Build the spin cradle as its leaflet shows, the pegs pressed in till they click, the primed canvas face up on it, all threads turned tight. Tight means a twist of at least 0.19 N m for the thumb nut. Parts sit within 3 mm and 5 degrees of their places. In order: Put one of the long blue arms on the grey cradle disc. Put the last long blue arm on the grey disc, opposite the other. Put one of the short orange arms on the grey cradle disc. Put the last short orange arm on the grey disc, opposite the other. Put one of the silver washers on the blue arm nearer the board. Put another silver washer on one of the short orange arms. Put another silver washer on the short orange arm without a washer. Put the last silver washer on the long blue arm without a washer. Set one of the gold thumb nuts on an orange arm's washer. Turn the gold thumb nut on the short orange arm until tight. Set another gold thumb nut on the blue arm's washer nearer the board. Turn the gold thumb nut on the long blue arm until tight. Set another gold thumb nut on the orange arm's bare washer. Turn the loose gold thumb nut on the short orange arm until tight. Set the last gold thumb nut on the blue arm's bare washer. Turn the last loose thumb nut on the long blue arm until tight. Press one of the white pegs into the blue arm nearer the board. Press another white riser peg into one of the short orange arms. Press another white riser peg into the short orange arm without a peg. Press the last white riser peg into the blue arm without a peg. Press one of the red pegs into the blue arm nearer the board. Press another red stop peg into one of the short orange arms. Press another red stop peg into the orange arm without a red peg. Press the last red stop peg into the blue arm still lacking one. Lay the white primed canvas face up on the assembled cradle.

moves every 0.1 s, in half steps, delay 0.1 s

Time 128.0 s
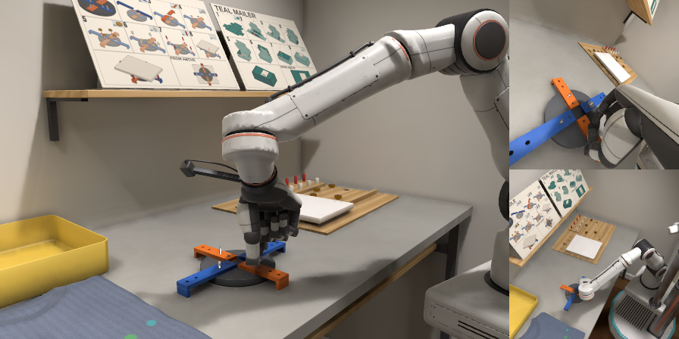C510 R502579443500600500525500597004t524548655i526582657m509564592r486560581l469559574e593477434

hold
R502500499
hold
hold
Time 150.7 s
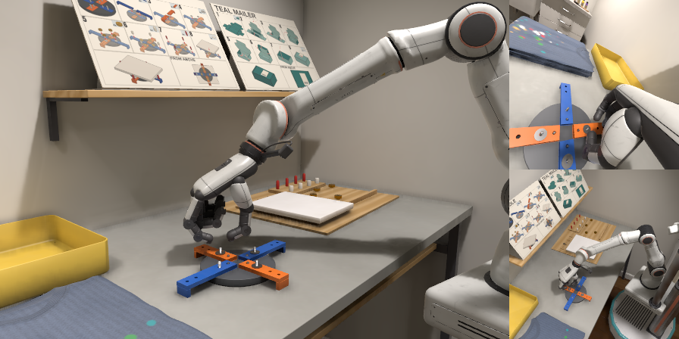C510 R482574463501600495403500476015t525541655i525593657m508561605r486557594l469556585e605470456

R512470576481538498500
R516474590481546498500
R519478595484548499500
R519478600485550501500
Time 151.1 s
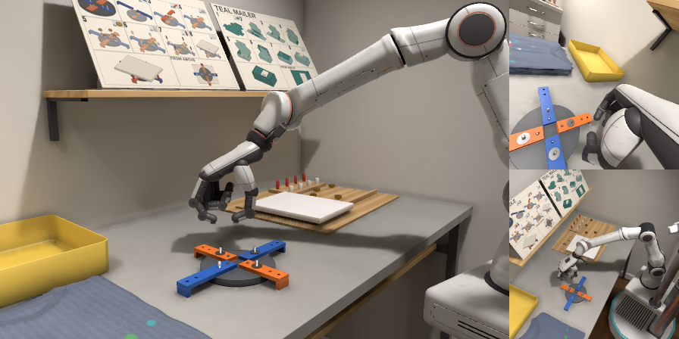C510 R484568479499598481400500506016t525540655i525593657m508561605r486557594l469556585e609469460

R519480600487552502500
R521482599490552503500
R520484597494552505500
R521488599495552504500
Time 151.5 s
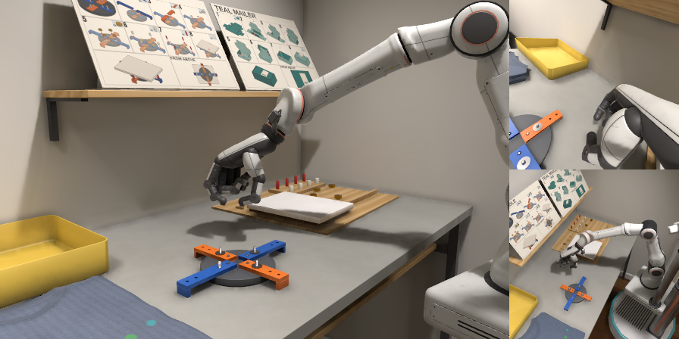C510 R487565498489596473408501539016t525540655i525593657m508561605r486557594l469556585e612468462

R522494596498552501500
R518498589502548499500
R516500583505546497500
R516504579507544497500
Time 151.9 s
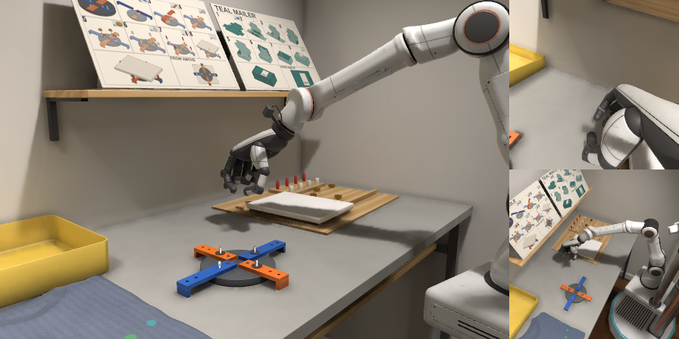C510 R491563519477594475429502571016t525540655i525593657m508561605r486557594l469556585e614467464

R515506573506542495500
R513510578507542492500
R513514583509544487500
R513518587510548484500
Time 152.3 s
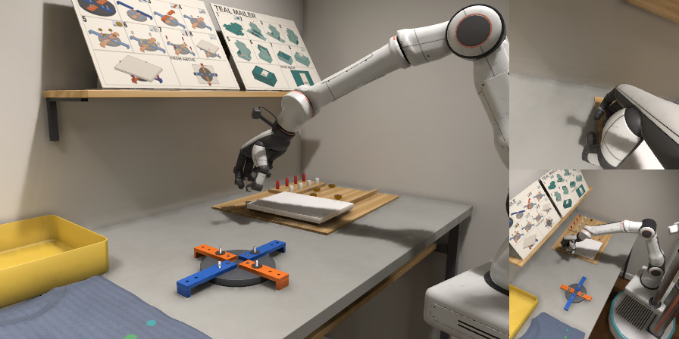C510 R494566540475596487460502592016t525540655i525593657m508561605r486557594l469556585e609470468

R511518592509550482500
R510522595507552481500
R510524595506552480500
R510526586504546480500
